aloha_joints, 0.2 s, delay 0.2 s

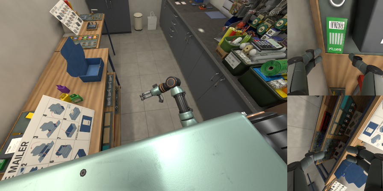R joints 1 9 108 53 -92 -96, 450 -112 86, 16 70 -70, -35 70 62, 50, tips 0 -34 131, 12 33 132, -12 33 132. L joints 6 68 43 58 -83 38, 272 792 74, -20 11 -97, -18 -98 -7, 68, tips 0 44 146, 12 -41 146, -12 -42 146. Torso joints 746. Base. Camera 118 -16 692, 50 -13 -86, -26 -97 0
[0.110, 1.181, 0.753, 1.004, -1.442, 0.670, 0.54, 0.000, 0.044, 0.146, 0.012, -0.041, 0.146, -0.012, -0.042, 0.146, 0.009, 0.155, 1.887, 0.925, -1.608, -1.670, 0.39, 0.000, -0.034, 0.131, 0.012, 0.033, 0.132, -0.012, 0.033, 0.132, 0.746, 0.000, 0.000, 0.000]

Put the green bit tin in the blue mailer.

[0.277, 1.066, 0.546, 0.835, -1.358, 0.562, 0.55, 0.000, 0.044, 0.146, 0.012, -0.043, 0.146, -0.012, -0.043, 0.146, 0.009, 0.155, 1.887, 0.926, -1.607, -1.670, 0.39, 0.000, -0.034, 0.131, 0.012, 0.033, 0.132, -0.012, 0.033, 0.132, 0.746, 0.000, 0.000, 0.000]
